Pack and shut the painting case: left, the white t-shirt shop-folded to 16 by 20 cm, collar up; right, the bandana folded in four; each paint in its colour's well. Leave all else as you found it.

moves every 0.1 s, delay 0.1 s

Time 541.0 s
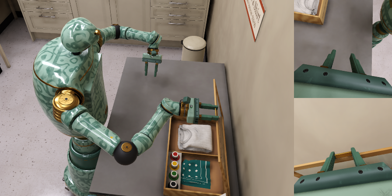C547 R574732441599500487487501401050e477730389 L504781556489585448402501522045e450745623

R469514504
R470516504
R471516504499500501500e491510494
R475515504499500502500e493507495
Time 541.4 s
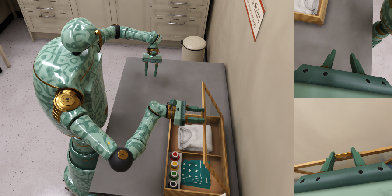C547 R561738443599500487487501401050e472736386 L504781556489585448402501522045e450745623

R480513503499500503500
R485510502
R489506502499500502500
R495502501
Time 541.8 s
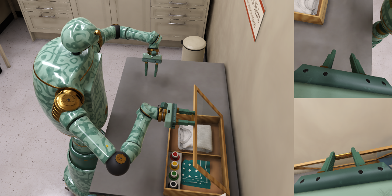C547 R552744444599503487487501401050e470740384 L504781556489585448402501522045e450745623

R498500501
hold
hold
R496501501499499500490
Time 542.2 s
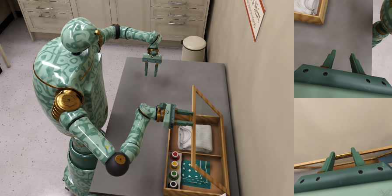C547 R551745444599504486486501401050e469740384 L504781556489585448402501522045e450745623

R492504502499499501500
R487508503
R484512503
R480516504499500502500
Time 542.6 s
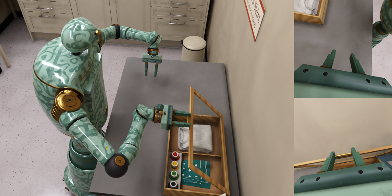C547 R548748445599505487487500401050e468742384 L504781556489585448402501522045e450745623

R478520504
R478522504499499502500
R479523503499499502500
R480524503499500503500
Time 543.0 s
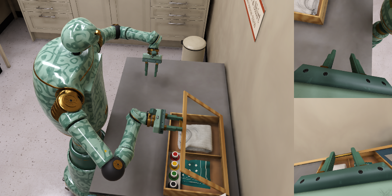C547 R539758446599507487487500401050e464748383 L504781556489585448402501522045e450745623

R481525503e493511501
R482526503500500502500e493510501
R483527502500500502500e493511501
R485528502499500503500
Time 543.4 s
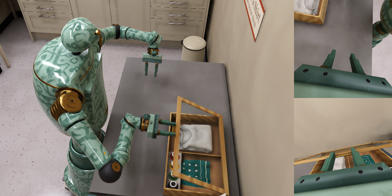C547 R532769447599510487487500401050e461753384 L504781556489585448402501522045e450745623

R486528502499500503500
R487529501500500504500
R488529501500500504500
R489530501500500503500
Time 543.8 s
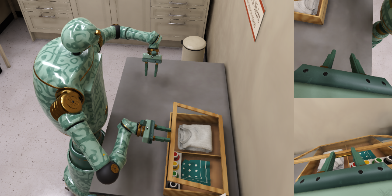C547 R527782448598514487487500401050e458758385 L504781556489585448402501522045e450745623

R490530500500500503500
R492526500500500503500
R493522500500500503500
R495516499
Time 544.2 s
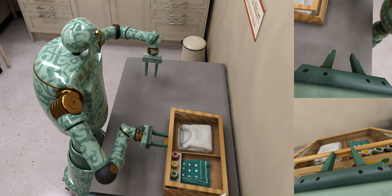C547 R525794448598517487487500401050e455763387 L504781556489585448402501522045e450745623

R495511499500499502500e501499501
R496505499
R497502499500500501500
hold
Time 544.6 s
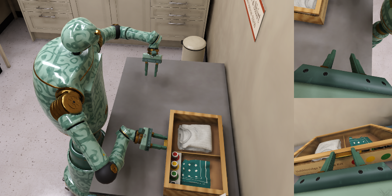C547 R524798448597519487487500401050e455763388 L504781556489585448402501522045e450745623

hold
hold
R497502499500500501500
R496504499500500502500
R496505499
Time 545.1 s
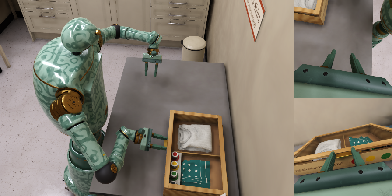C547 R524799448597519487487500401050e455763388 L504781556489585448402501522045e450745623

R496506499
R496506499
R496506499500500502500
R496505499
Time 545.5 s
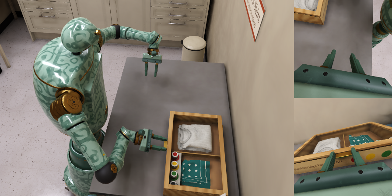C547 R524801448597520487487500401050e455764388 L504781556489585448402501522045e450745623

R496505499
R498499500500500500500
R497499500500500501500
hold
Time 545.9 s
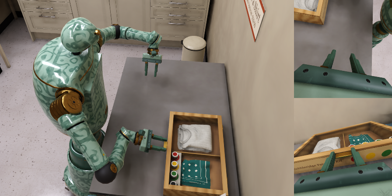C547 R524802448597520487487500401050e455764389 L504781556489585448402501522045e450745623

hold
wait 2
R499499500500500500500
hold
hold
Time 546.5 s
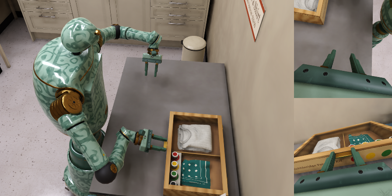C547 R524802448597520487487500401050e455764389 L504781556489585448402501522045e450745623

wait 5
R499499500500500500514
hold
R500500500
hold
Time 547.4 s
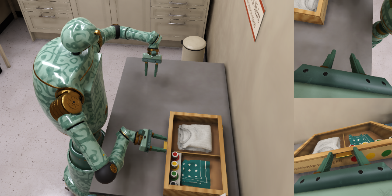C547 R524801448597520487487500401064e455764388 L504781556489585448402501522045e450745623

hold
hold
R493498500500500503503
R486497501501500507507
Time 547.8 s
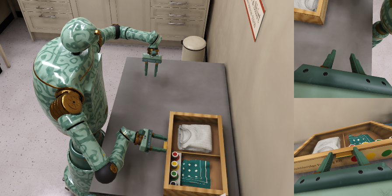C547 R524802448597521487487500401064e455764389 L504781556489585448402501522045e450745623

R482495502502500510500
R480494502502500512509
R481494500502500514500
R482493499502500516511
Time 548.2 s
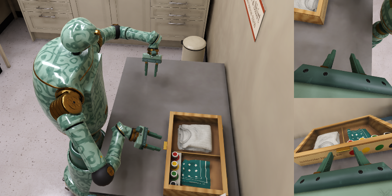C547 R516800449592537488487500401068e452763386 L504781556489585448402501522045e450745623

R483493497502501517500
R484494497502501517500
R485495496502500517500
R485495496502500516503
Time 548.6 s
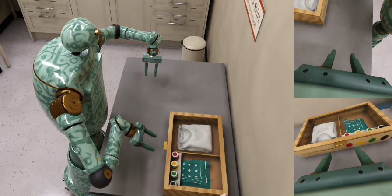C547 R509797448580559489487500401075e451761382 L504781556489585448402501522045e450745623

R485496496502500517500
R485496497502500517500
R485497497502500517500
R486497496502500517500
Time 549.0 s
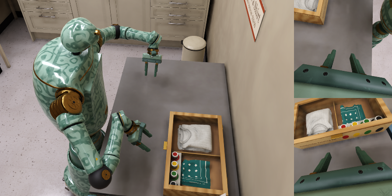C547 R502795446563578492487500401078e451757380 L504781556489585448402501522045e450745623

R487497496502501516500
R488498497502501514503
R491499498501500511500
R495499498501500507500
